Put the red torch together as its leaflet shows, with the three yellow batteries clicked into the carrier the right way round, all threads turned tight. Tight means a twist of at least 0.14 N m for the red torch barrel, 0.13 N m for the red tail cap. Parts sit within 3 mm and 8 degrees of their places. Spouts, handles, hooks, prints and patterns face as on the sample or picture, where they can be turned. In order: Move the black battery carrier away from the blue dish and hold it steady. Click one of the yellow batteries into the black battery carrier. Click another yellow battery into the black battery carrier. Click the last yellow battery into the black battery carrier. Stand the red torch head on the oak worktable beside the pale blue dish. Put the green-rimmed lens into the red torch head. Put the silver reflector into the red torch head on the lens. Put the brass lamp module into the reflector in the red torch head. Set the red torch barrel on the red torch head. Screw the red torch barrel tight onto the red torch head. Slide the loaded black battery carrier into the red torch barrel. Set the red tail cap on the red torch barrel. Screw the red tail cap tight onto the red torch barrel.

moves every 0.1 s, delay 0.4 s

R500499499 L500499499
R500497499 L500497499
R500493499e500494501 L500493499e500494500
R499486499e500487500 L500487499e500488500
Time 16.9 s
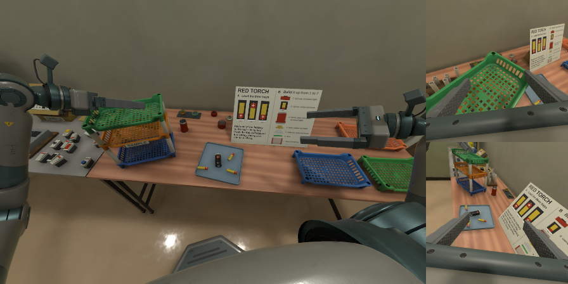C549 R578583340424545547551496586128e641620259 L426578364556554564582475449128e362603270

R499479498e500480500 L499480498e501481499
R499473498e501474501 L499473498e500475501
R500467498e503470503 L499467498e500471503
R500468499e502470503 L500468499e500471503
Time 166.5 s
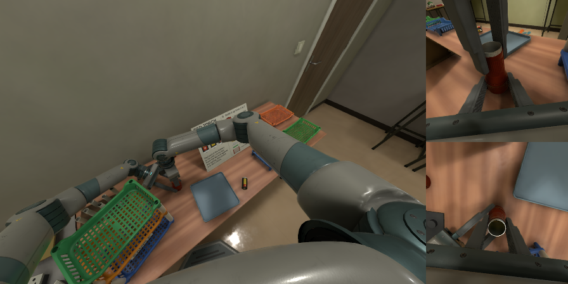C549 R452677335500600500554500416039e534590346 L454691334587547484482500402048e377616273

hold
R501493499
R501484500
R503472500500497500500
R508465499500492500500
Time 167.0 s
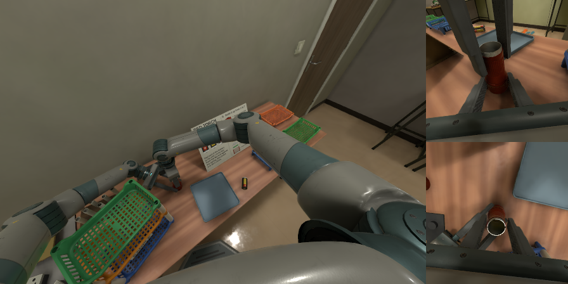C549 R452677335499600500552500415050e534590346 L454691334587547487486500401048e375617272

R517466498500481500500
R529474498500466500500e524473513
R540483497500453500495e532477512
R546492497500446500500e537478511
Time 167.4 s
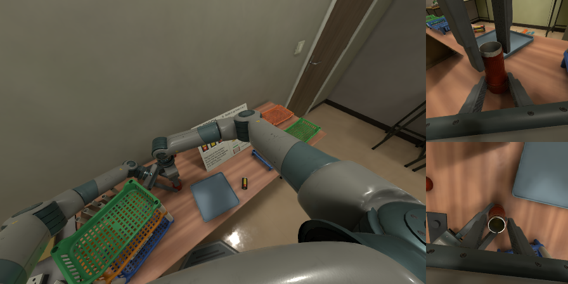C549 R452672335499600500553500415050e535586348 L454691334587547487485500401048e376617272

R547497496500443500500e538484508
R547500496500442500500e538486506
R547502496500442499500e538486505
R548503496500442499500e538485504
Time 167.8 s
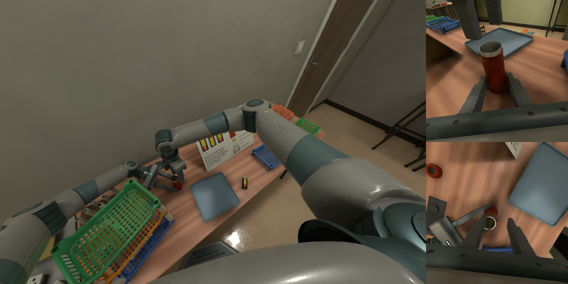C549 R462663335499600500583501444045e545578352 L454691334587547487485500401048e376617272

R548504497500443500500e538485502
R547505497500443500500e538485501
R547505497500442500500e536486499
R547506496500442500500e536485498
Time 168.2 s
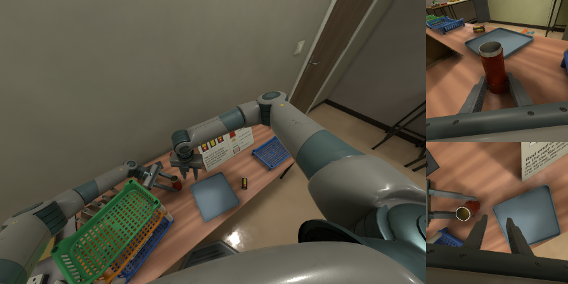C549 R477664334499600500600501509045e558573354 L454691334587547487485500401048e375617272

R547507496500442500500e535484497
R547508496500443500500
R547508496500442499500
R547509496500442499500
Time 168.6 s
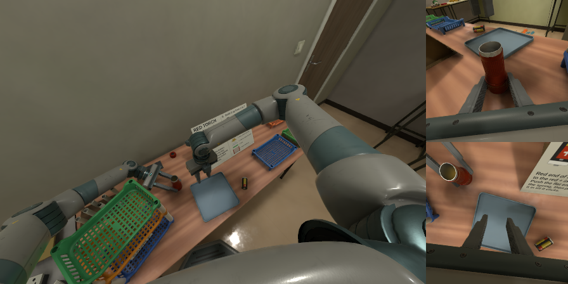C549 R493666333499600500572500570045e572567354 L454691334587547487485500401048e375616272

R546510496500442499500
R546511496500443500500e540498488
R546512496500443500500e545507484
R547513496500442500500e544505483
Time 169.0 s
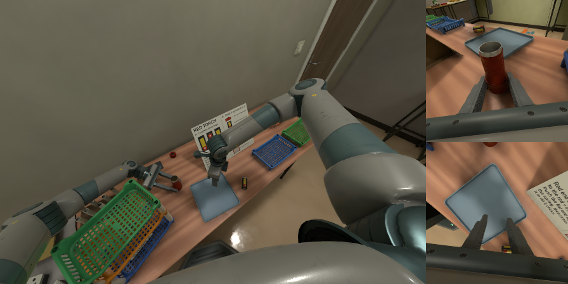C549 R511669332499600500502500600045e584563353 L454691334587547487485500401048e375617272

R547514496500442500500e542506481
R546516497500443500500e545513476
R540518496500450499500e545524473
R533518497500460499500e536523476
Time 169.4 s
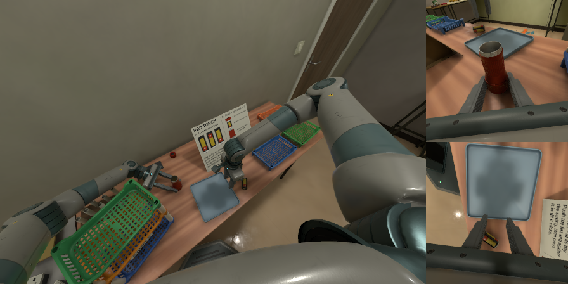C549 R525673331499600500446499584045e599563348 L454691334587547487485500401048e375617272

R523515498500472500500e523518482
R514510499501482500500e515512488
R507506499501490500500e508508493
Re503505497
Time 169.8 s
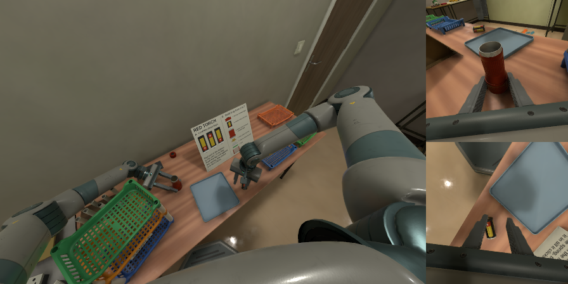C549 R540679330499600500406499535045e614569340 L453691334587547487485500401048e375617272

hold
hold
hold
hold
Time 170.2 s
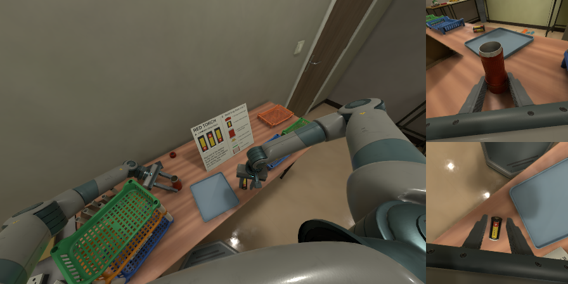C549 R544682330499600500401499514045e618572336 L453691334587547487485500401048e375617272

hold
hold
R499499499
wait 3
R499508498500501499500
R499516498500502499500
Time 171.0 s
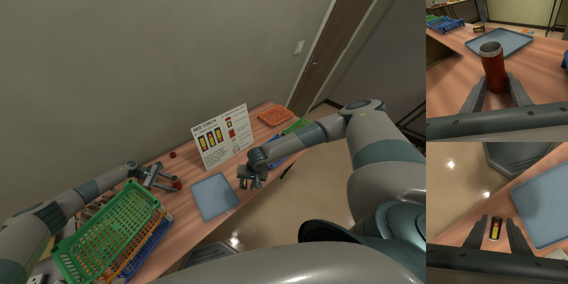C549 R544682330499600500401499514045e618572336 L453691334587547487485500401048e375617272

R499521498
R499521499
R499517499
R500512499
R500506499
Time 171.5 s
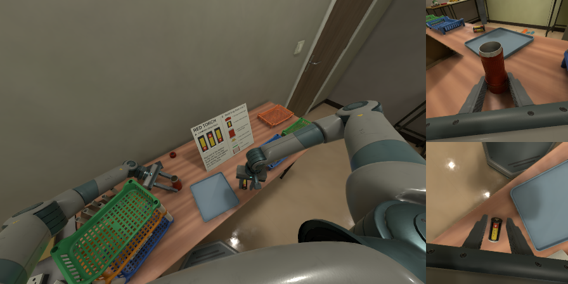C549 R544686330500600500401500515045e616575337 L454691335587547487485500401048e375617272

hold
hold
hold
R500499499500500500460
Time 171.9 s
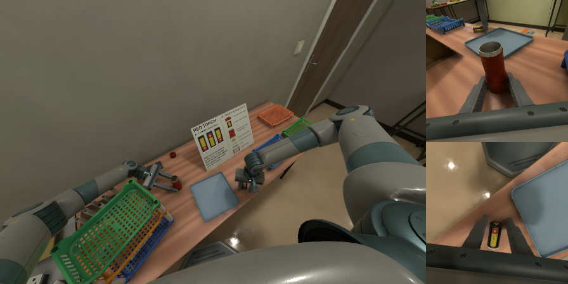C549 R544692330500600500401500516045e615578337 L454691334587547487485500401048e375617272

R500499499500500500460
R500499499500500500469
hold
R500494499
R499484499500501501500
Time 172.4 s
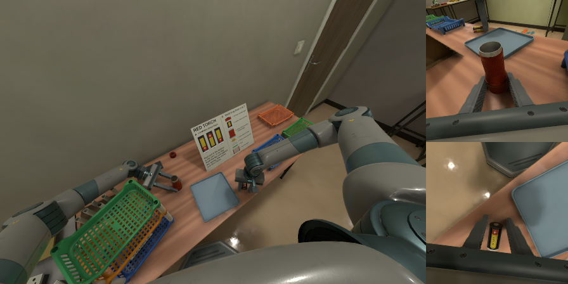C549 R544692330500600500401500516030e615578337 L454691334587547487485500401048e375617272

R493474502500504504500
R482467505501509509500
R470467508501515515500e513489493
R462470509501519519500
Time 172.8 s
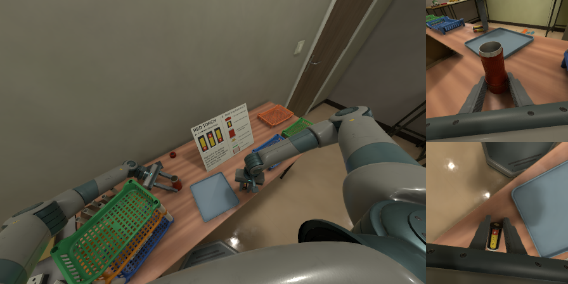C549 R544689330499600500401500516030e615578337 L454691334587547487485500401048e375617272

R457475510500521522500
R456479511498521523500
R456480511497521524500
R456481511496521524500
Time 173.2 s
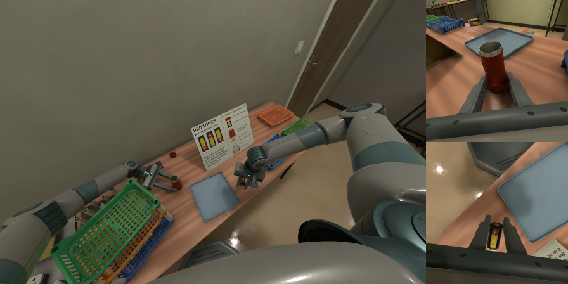C549 R535680332486599502406486530030e620574334 L453691335587547487485500401048e375617272

R456481511495521524500
R456482512493520524500
R457482512492519524500e502518492
R457482511491518525500
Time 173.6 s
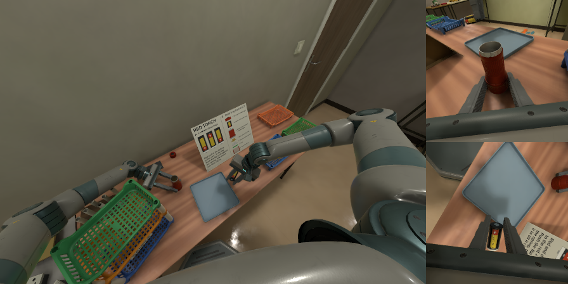C549 R520673336461592505423464553030e625577330 L453691334587547487485500401048e375617272

R457482511490517525500
R457483511488516525500
R457482511487515525500
R458482510487514525500
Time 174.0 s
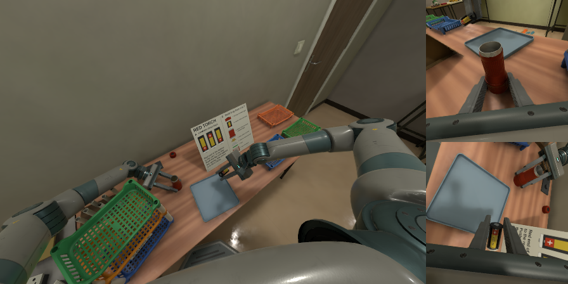C549 R505667340438578509450452572030e626583327 L453691334587547487485500401048e375617272

R458482510486513525500
R459483510485512526500
R459482510484511526500
R460482511483510526500
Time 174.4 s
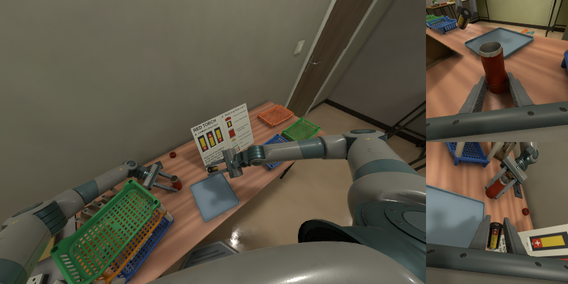C549 R491661344420559511478454586030e624594324 L453691334587547487485500401048e375617272

R460482511483508525500
R460483510483506525500
R463483510484505524500e465515513
R467485509485503522500e466514512
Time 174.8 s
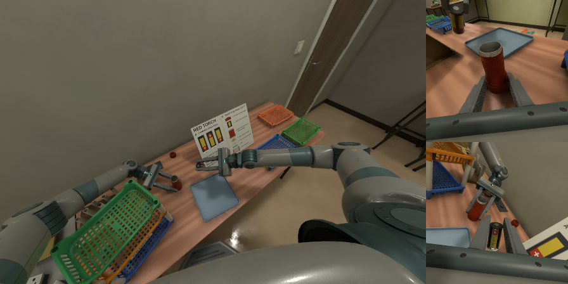C549 R477655348407535513502469595030e618606321 L453691335587547487485500401048e375617272

R474488506488502517500e471511510
R482491503491501512500e478507508
R490494502495501507500e486504505
Re493502503
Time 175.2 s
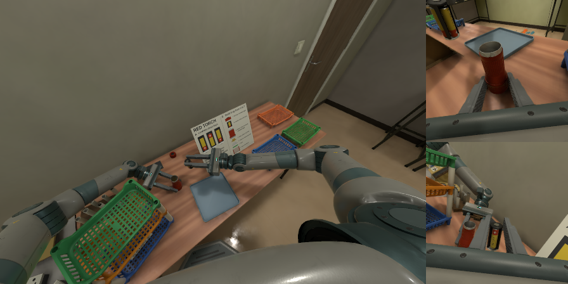C549 R464650352402510515514491599030e607611324 L454691334587547487485500401048e375617272

R499498499
hold
hold
hold
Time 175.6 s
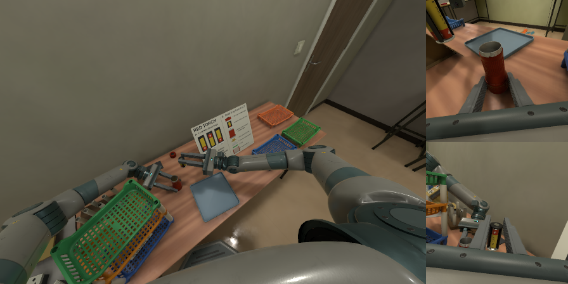C549 R459648353401500515515500599030e602613326 L454691334587547487485500401048e375617272

R496500491
R492500483
R487500475
R486500471
R485500468
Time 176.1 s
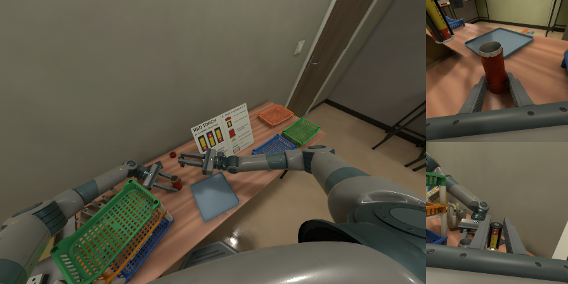C549 R459648353401500515515500599030e602614326 L454691334587547487485500401048e375617272

R485500468501499500500
R486501472
R489502478
R493505486
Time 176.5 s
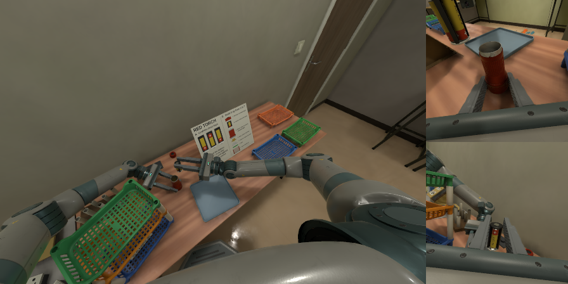C549 R454648344401500515515500599030e600622319 L454691334587547487485500401048e375617272

R497507492
R499507497
R500506498
hold
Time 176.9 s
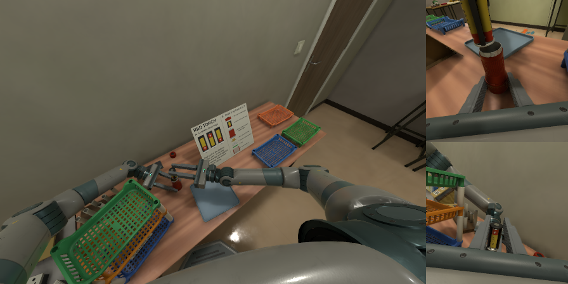C549 R450650336401500514514500599030e598629313 L454691335587547487485500401048e375617272

hold
R500500499
hold
hold
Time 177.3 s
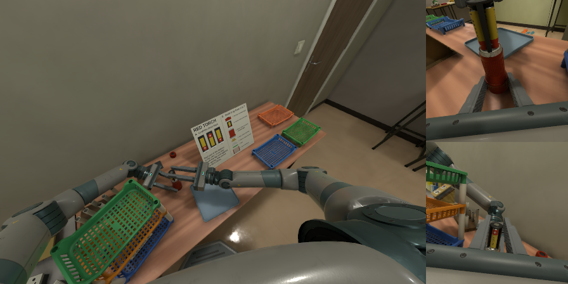C549 R450652336401500514514500599030e598629313 L454691335587547487485500401048e375617272

hold
R501506499
R501513499
R501520499
R500522499
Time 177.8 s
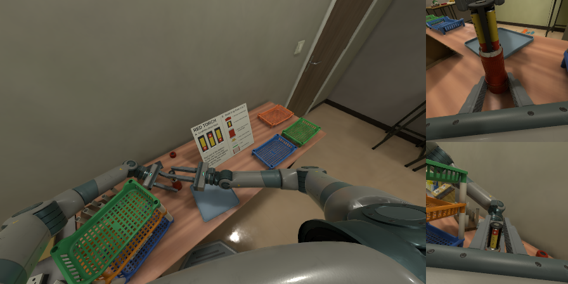C549 R450652336401500514514500599030e597629313 L454691335587547487485500401048e375617272

R500522499
R500519499
R501514499
R501510499
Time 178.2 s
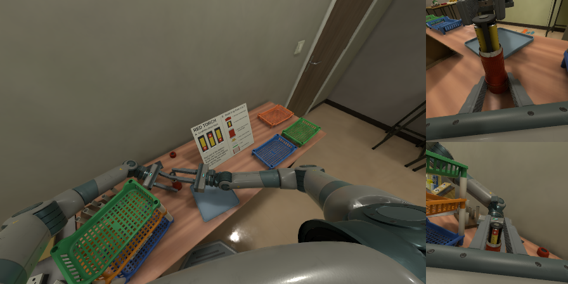C549 R450658336401500514514500599030e596629315 L454691335587547487485500401048e375617272

hold
R500502499
hold
hold
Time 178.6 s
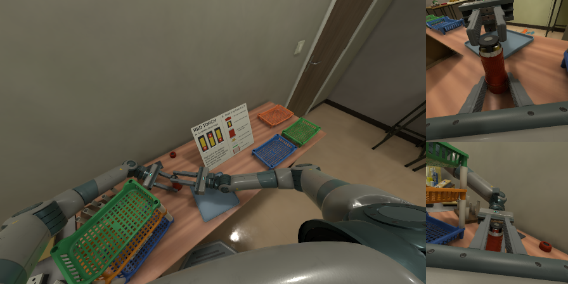C549 R450664336401500514514500599030e594629316 L454691335587547487485500401048e375617272

hold
R500499499500500500511
hold
hold
R501499499
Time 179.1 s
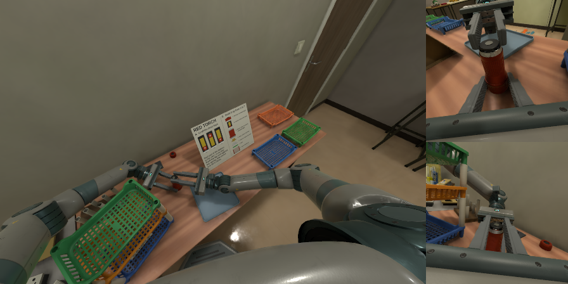C549 R450665336401500514514500599030e593629316 L454691335587547487485500401048e375617272

R502494499
R505484499
R504479505499502496500
R500480515496504492500
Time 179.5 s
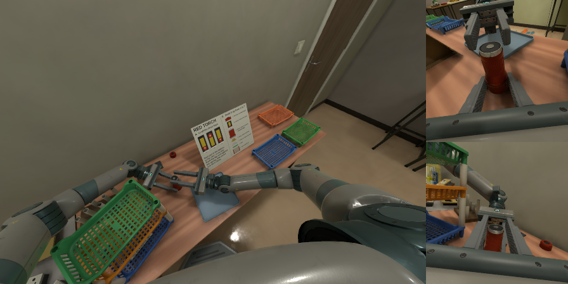C549 R450665336401500514514500599041e593629316 L454691335587547487485500401048e375617272

R494486524494505487515e498525468
R490494531492506483500e482535461
R490503538491508480500e467536465
R491510542491510479500e457529477
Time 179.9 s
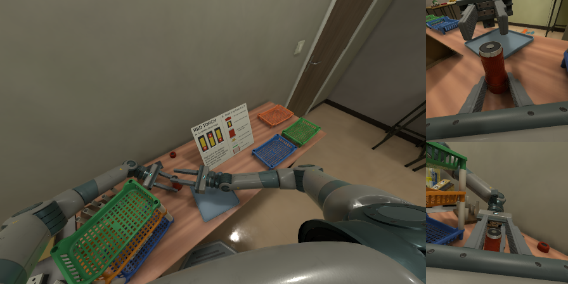C549 R450660338401505516516500599041e596630313 L454691335587547487485500401048e375617272

R492514544491511479500e453519492
R491516543491512479500e450510504
R491516542491513479500e448503514
R490517541491513479500e448496522
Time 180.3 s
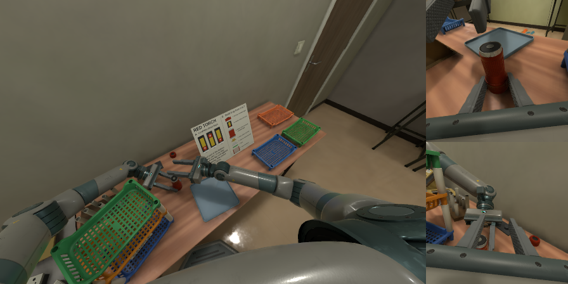C549 R446659350406527522524506597056e588641302 L454691335587547487485500401048e375617272

R491517541492513479500e450487530
R492518539492512479500
R493518537493511480500
R493519534493511482500
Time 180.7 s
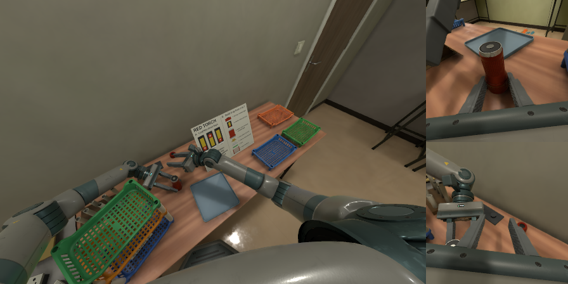C549 R443665364420551530539508592056e572643305 L454691335587547487485500401048e375617272

R494519531494510483500
R495519527496509486500
R497518521497508488500
R498514514498506492500
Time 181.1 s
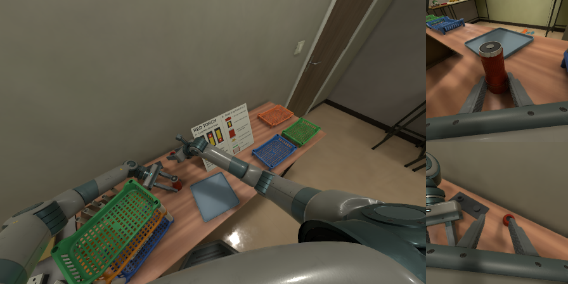C549 R440672378438571534553506585056e555638315 L454691334587547487485500401048e375617272

R499509508499503495500
hold
hold
hold
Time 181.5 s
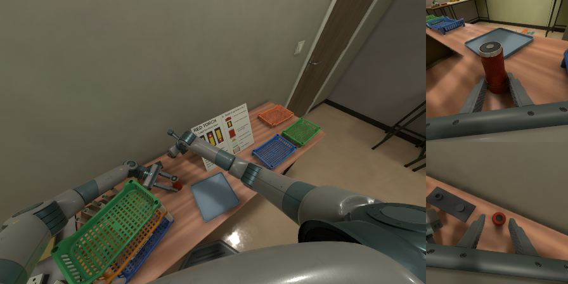C549 R438679386453581535561501579056e543632319 L454691334587547487485500401048e376617272

R501499499
hold
hold
hold
hold
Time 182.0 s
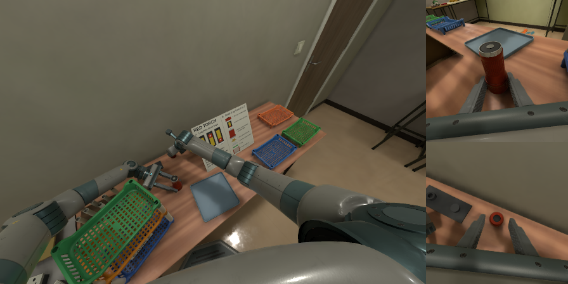C549 R438680387455582536562500579056e541632320 L454691334587547487485500401048e376617272

R502499500
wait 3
R498506502500501500500
R495513504
R492518505
R492519506
R493518506
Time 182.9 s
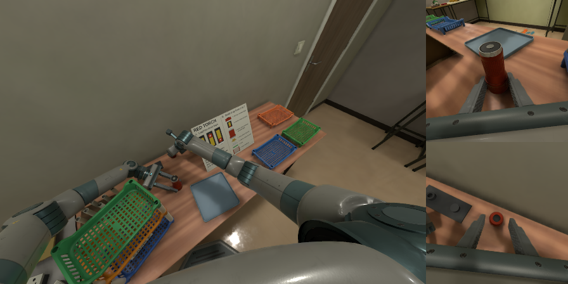C549 R438680387455582536562500579056e541632319 L454691334587547487485500401048e375617272

R493516506
R494512504
R497508503
hold
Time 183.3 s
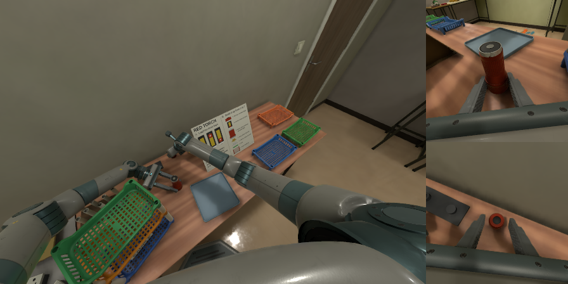C549 R435687389455582536562500578056e537631319 L454691334587547487485500401048e376617272

R500500500
hold
hold
hold
